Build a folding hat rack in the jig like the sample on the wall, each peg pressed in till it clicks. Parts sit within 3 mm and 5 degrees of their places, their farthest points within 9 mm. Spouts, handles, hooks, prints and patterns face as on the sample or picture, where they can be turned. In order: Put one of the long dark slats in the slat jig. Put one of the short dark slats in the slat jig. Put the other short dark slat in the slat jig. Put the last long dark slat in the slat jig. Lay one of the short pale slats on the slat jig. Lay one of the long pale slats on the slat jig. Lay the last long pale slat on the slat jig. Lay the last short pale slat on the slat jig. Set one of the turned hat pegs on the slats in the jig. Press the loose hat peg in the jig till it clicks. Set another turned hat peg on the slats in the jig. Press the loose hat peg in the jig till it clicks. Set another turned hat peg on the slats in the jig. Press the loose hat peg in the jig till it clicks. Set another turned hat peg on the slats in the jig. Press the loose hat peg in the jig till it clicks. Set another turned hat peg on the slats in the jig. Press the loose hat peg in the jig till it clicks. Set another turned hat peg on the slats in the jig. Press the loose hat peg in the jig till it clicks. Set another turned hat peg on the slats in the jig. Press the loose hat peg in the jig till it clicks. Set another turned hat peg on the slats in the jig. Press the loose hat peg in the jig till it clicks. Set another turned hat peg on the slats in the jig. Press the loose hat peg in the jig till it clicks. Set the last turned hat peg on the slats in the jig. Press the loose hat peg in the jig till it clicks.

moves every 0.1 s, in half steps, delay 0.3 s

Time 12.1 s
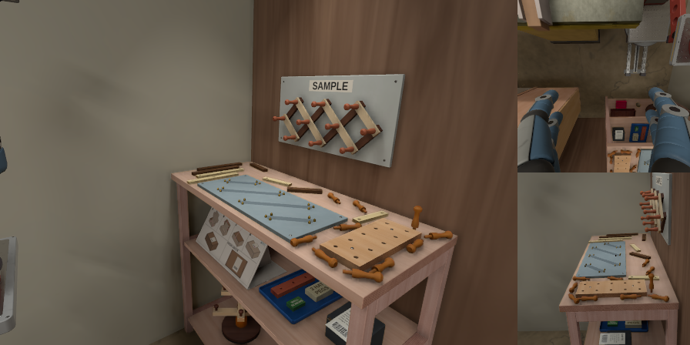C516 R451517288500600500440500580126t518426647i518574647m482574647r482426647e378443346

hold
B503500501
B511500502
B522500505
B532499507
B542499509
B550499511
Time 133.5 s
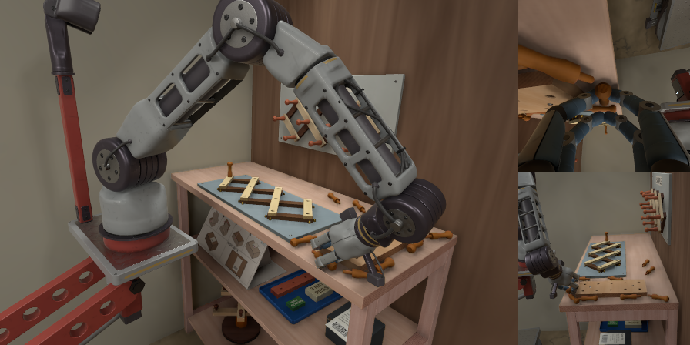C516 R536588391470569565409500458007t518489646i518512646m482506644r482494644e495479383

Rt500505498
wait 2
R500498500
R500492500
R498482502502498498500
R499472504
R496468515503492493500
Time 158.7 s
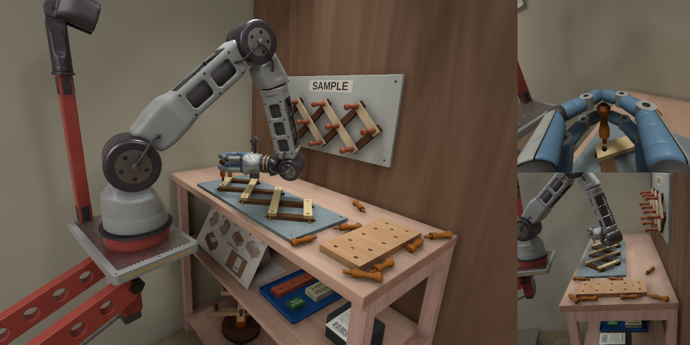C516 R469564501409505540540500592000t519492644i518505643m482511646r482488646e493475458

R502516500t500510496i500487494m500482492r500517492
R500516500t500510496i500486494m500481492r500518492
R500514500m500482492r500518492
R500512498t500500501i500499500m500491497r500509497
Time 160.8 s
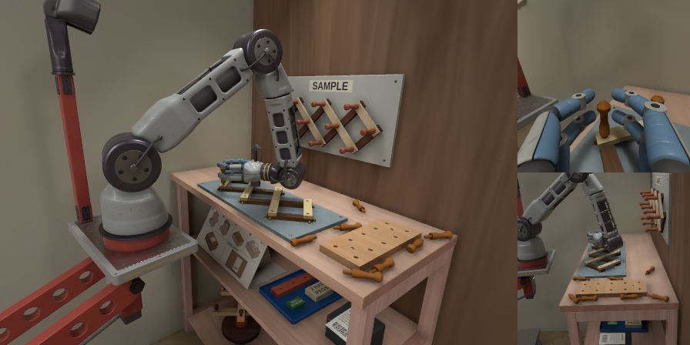C516 R470571500409505540540500592022t519481647i518519647m482520646r482480647e497480460

hold
hold
Ri500501500
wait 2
R502500500500500498500
R510496496496500488500
R517492493491500479500
R521490491490500475500
R519492493490500475500
R512494496494500485500
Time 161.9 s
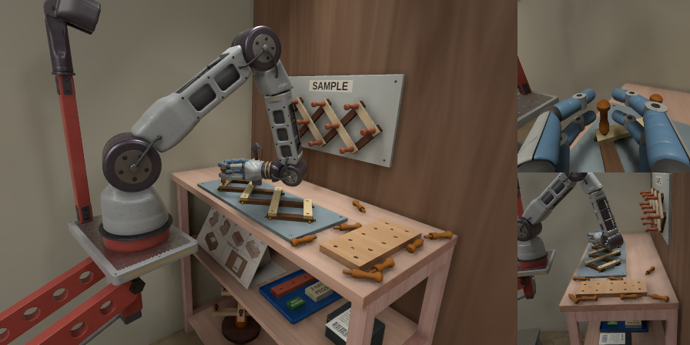C516 R472570499409514540540500592023t519481647i518520647m482520646r482480647e494476457

hold
R502500500
hold
hold
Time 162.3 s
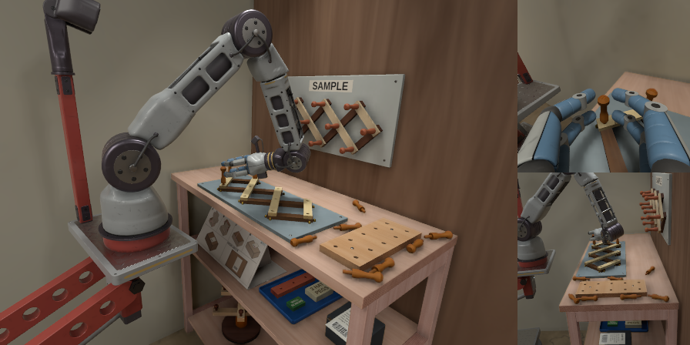C516 R475570498412526539540500592023t519481647i518520647m482520646r482480647e490471455

hold
R498498500496500488500t500504500i500496500m500497500r500504500
R498494500490500475500t500506500i500495500m500495500r500505500
R496488499484500460500t500506500i500495500r500505500
R496486501478500449500t500506500i500495500m500495500r500505500
R496484501475500443500t500506500i500495500m500495500r500505500
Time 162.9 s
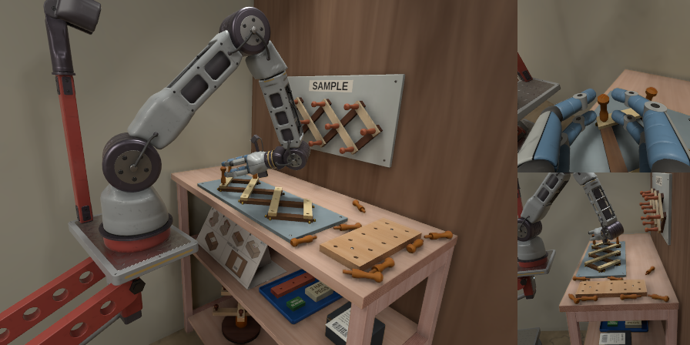C516 R475569498414535538540500592017t519484647i518517647m482518647r482483647e485466453

R494486501474500441500t500506500i500495500m500495500r500505500
R492486501476500441500t500506500i500495500m500495500r500505500
R492486503476500441500i500495500m500495500r500505500
R490488504475500443500i500495500m500495500r500505500
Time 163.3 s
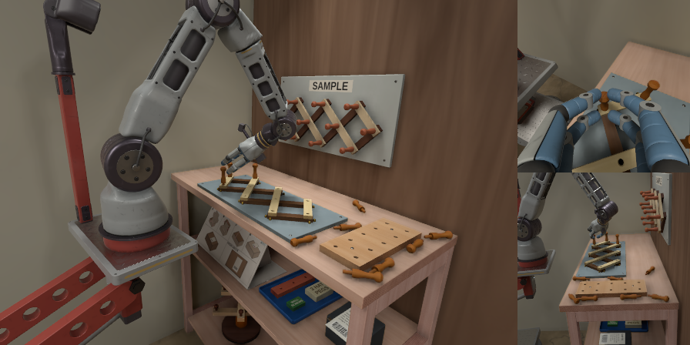C516 R474568498436572528540501592004t519492647i518512647m482512647r482488647e462451448

R488490504475500443500i500495500m500495500r500505500
R491492506477500445500t500510495i500487493m500488494r500512494
R491494506480500451500t500512494i500483491m500484492r500516492
R494502503486500466500t500506497i500493496m500494497r500506497
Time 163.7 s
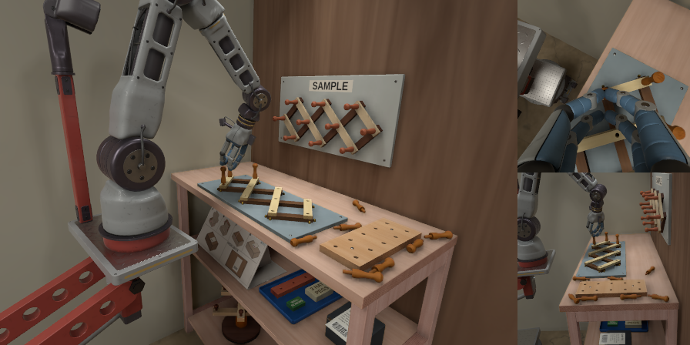C516 R473566498473596511540501592000t519494648i518508648m482507647r482493647e441443441

R496510501493500481500t500504498i500494498m500496498r500504498
R498516500t500503498i500495498m500497498
R500518500r500504498
R500524498
